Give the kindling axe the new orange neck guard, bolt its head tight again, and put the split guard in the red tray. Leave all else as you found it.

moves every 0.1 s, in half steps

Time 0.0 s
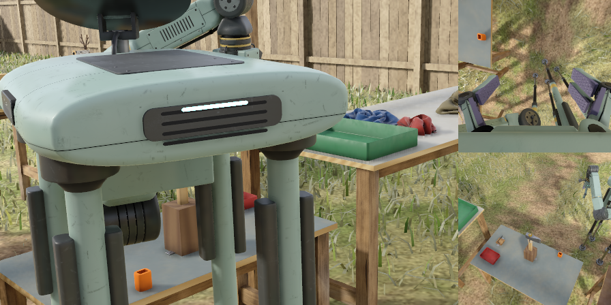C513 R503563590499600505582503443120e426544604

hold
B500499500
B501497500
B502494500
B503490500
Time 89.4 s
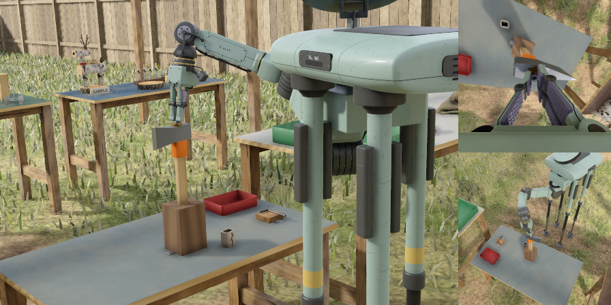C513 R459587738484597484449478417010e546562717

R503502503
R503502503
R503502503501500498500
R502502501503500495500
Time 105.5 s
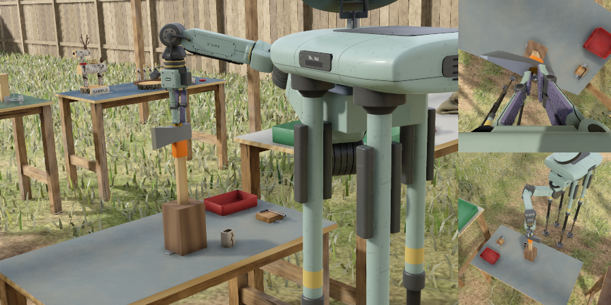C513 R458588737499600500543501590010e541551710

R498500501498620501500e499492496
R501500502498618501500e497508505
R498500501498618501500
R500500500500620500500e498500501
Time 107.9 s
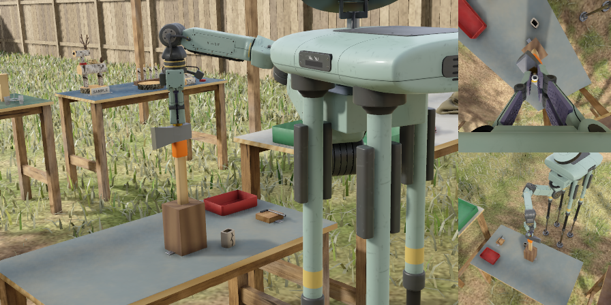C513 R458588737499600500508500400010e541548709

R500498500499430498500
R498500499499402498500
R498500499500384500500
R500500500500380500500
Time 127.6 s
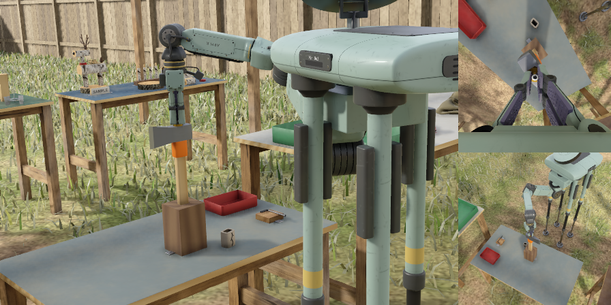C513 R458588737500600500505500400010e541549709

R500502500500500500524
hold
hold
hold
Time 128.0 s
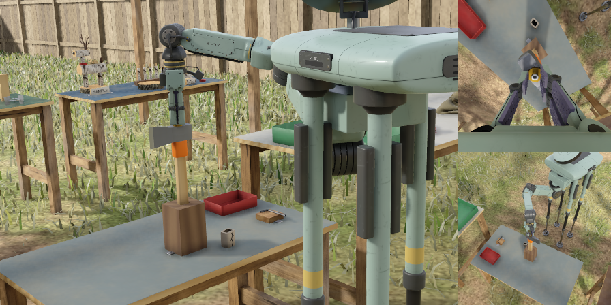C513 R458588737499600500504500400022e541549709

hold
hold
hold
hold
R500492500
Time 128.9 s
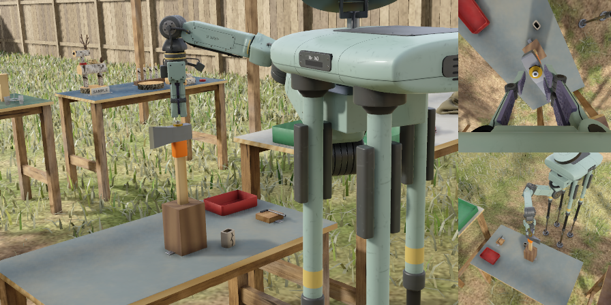C513 R459581738500600500517500402034e540547708

R529484506501430498500
R538496509501410496500
R543500510501398496500
R547506511501390496500
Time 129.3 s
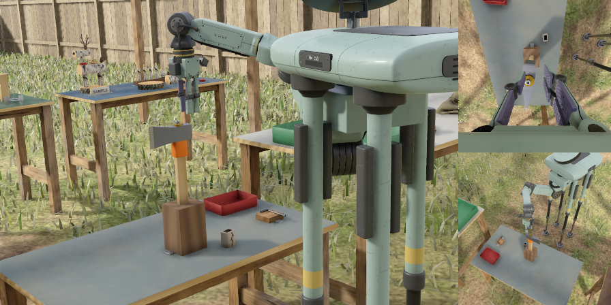C513 R467580739502600501573500432034e545548710

R553514515500388494500
R556526521500388494500
R559536524498388492500
R563550527498388492500
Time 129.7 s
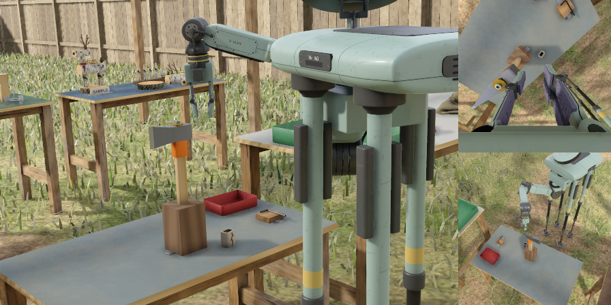C513 R479586743504600503600495504034e556552714

R566562532497386490500
R570572537497388490500
R570578539495390491500e563558521
R570582539495390491500e565550514
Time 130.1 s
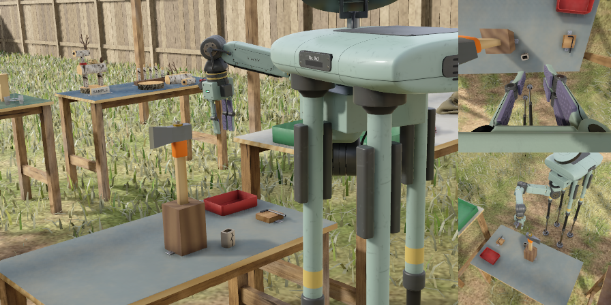C513 R493601751507600506567491574034e569562718

R572588543495388489500e566534503
R570590544495390489500e561540502
R570594546494388487500e557552503
R568596546492390488500
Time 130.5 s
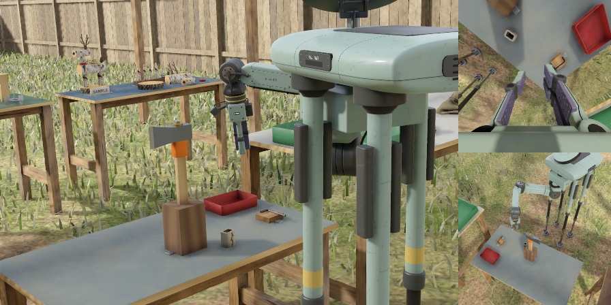C513 R506618759509599508504492600034e582572719

R569598548492390486500
R565598549492390486500
R561596548492390486500
R557596550490388486500
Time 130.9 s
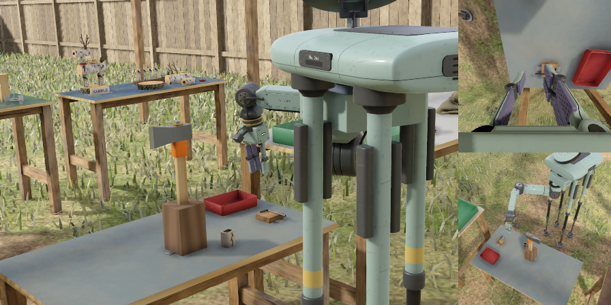C513 R521640770512599509426503567034e591583719

R551590549490390486500
R547590551489390485500
R540588549489390485500
R536586550488390483500
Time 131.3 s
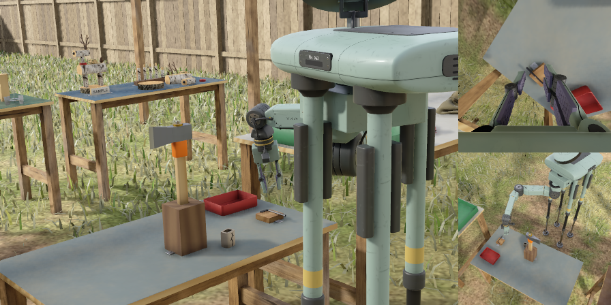C513 R530659780514598511401515495034e593590719

R531580547489396485500
R524566539490414486500
R520552532493430490500
R513532521496454493500
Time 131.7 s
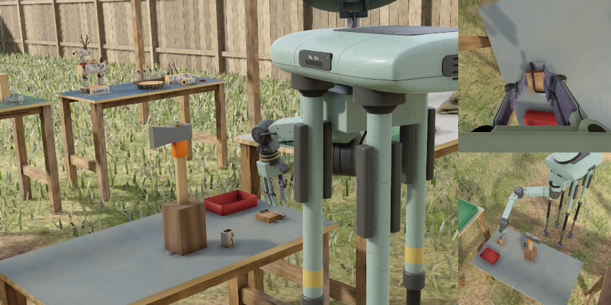C513 R535672788516598513421520442034e591596720

R507518510499474496500
R501506504
hold
R500500500500500500500
R500500500
hold
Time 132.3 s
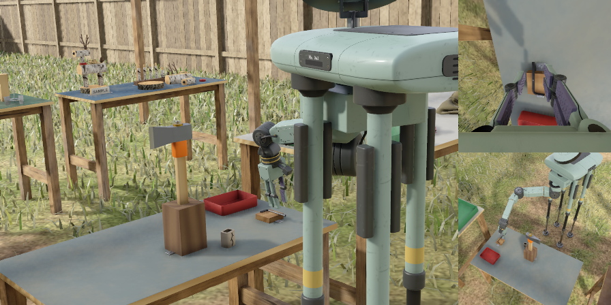C513 R535673789516598513426521437034e590596720

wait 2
R502506501500500500496
R505516503500500500485e500514500
R508532506e501524498
R511544507500500500488
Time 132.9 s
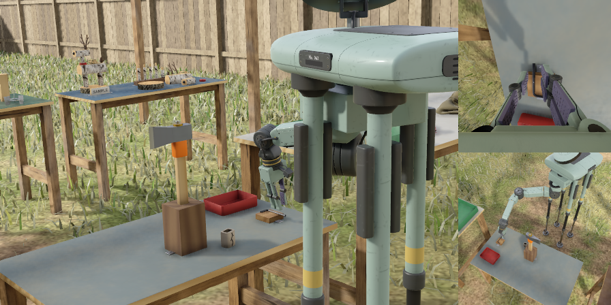C513 R536676789516598513426521437020e590599720

R511546507
R510542505
R506530505
R503518503
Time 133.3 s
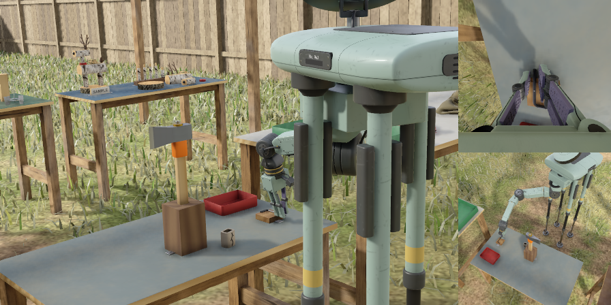C513 R538683790516598513426521436016e590603720

R503518503500500500484
hold
hold
hold
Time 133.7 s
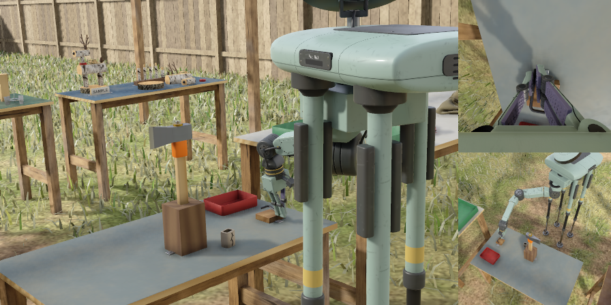C513 R538684790515598514426520436002e590603719

hold
hold
hold
hold
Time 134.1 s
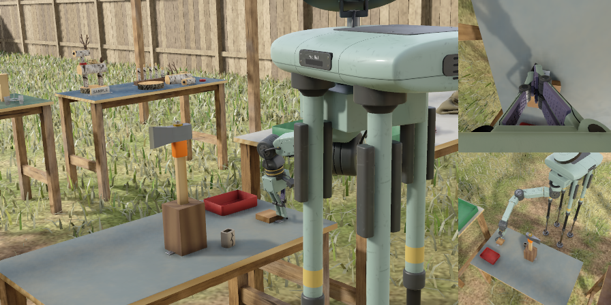C513 R538684790515598514426520436000e590603719

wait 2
R500506500
R500502500
R500498500
R499494498
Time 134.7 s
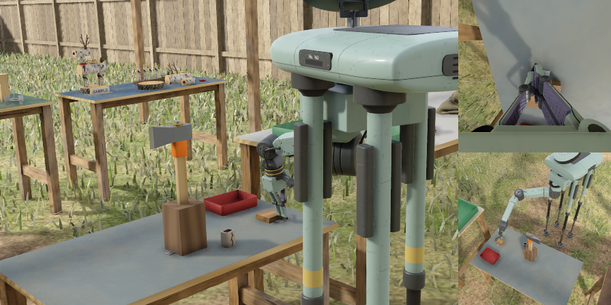C513 R538684790515598513426520436000e590603719

R499490498
R499488498
R498488499
R497488497
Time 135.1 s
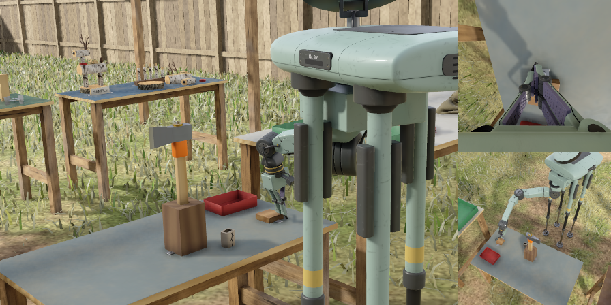C513 R538682790516598513426521437000e590602719

R497482497
R497474497500502500500
R497468497501506502510
R499476496499512502507
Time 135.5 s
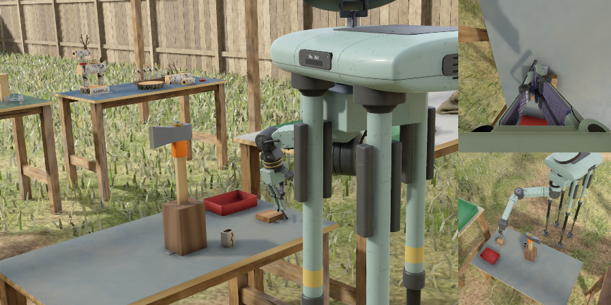C513 R537677789515598513424520439000e591599719

R501488496497516505510
R501498498497518505500
R502498499497520505508
R502496499497522505500
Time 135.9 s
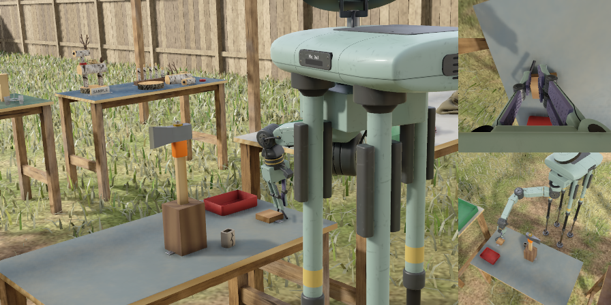C513 R537676789513599509416516449013e591599719

R501494498498522507505
R503496497498522507500
R503496497497520505506
R503496497497522505500
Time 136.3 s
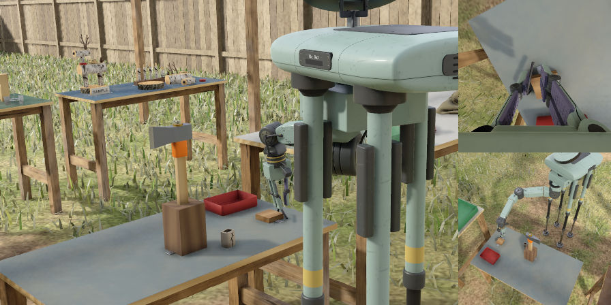C513 R538675788511599506408512462022e592600719

R501494498498522507505
R504494499498522507500
R502496499497520505505
R502496499497520505500
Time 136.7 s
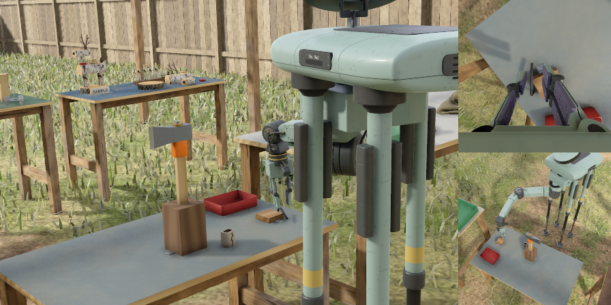C513 R538674788507600503404508475029e593600719

R501496498498520507506
R503496497498522507500
R501496498497522505505
R501496498497520505500
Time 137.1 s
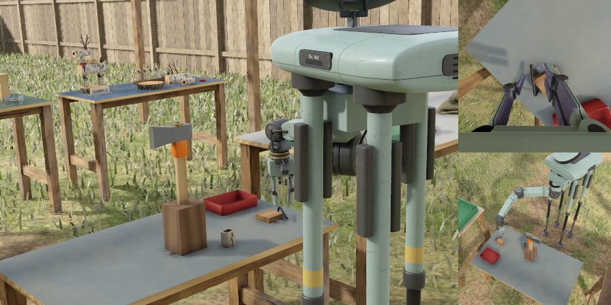C513 R539673787503600501400503491039e594600718

R501496498497518505500
R504498499497514505500
R502498499499508502500
hold
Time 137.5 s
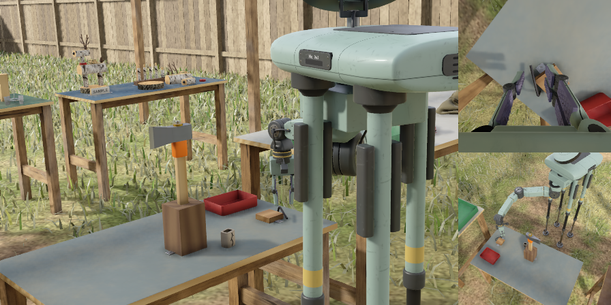C513 R539672787501600499400500499039e595601718

hold
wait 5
R500502500501500498500
R500506500501498496496
R498510501503496491500
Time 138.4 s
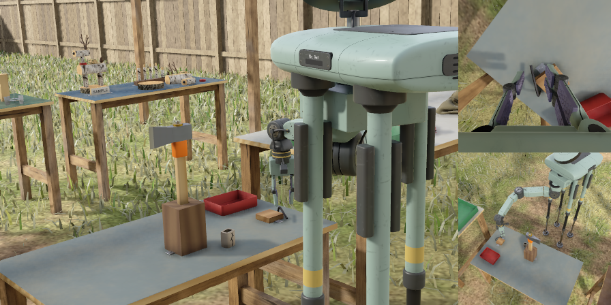C513 R539672787502600500400502499038e595601718

R498514501504492486491
R498516499505490482500
R499516498505490482493
R499516498505490482500e478504509
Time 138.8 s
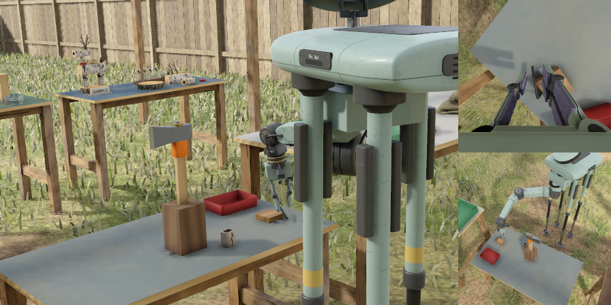C513 R539676787513599503401513493026e591600719

R500516500505490482494
R496518499505490482500
R498518501507490481495
R502522501506492484500
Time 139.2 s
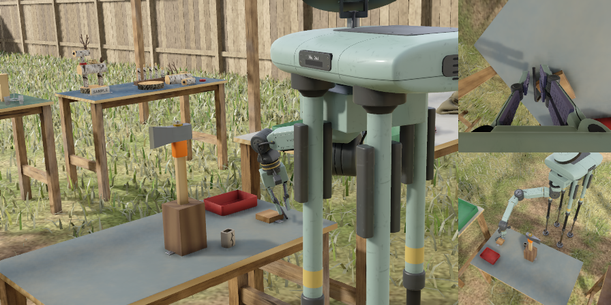C513 R538679787524597507404525488019e586600721

R505528503504494486500
R507532502502496493500
R507530502
R509524502
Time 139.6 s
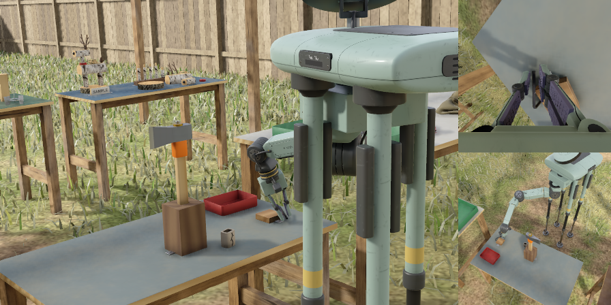C513 R540685787531594511407532484016e584602721

R507516502
hold
hold
hold
R500500500500500500484
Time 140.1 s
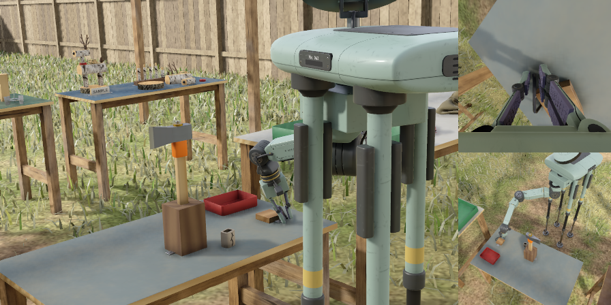C513 R540687788531595511407532484016e584603721

hold
hold
hold
hold
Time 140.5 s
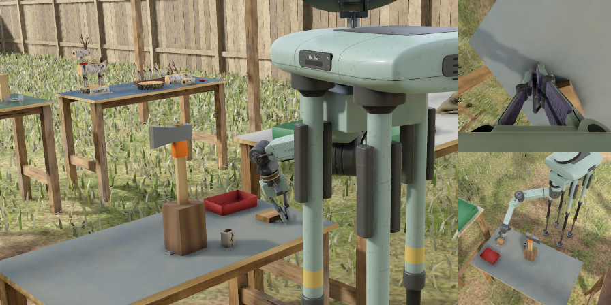C513 R540687788531595511407532484006e584603721

hold
hold
hold
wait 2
R500492500
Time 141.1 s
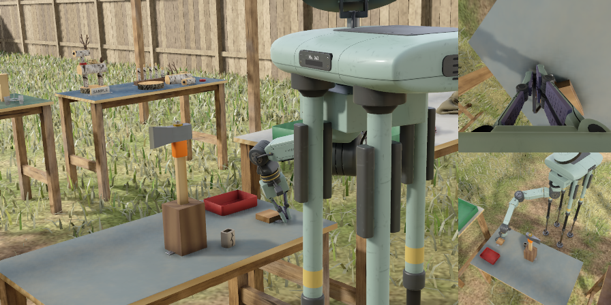C513 R540687788531595511407532484005e584603721

R498482501
R498464501
R496452499501502502500
R491450497502506512500
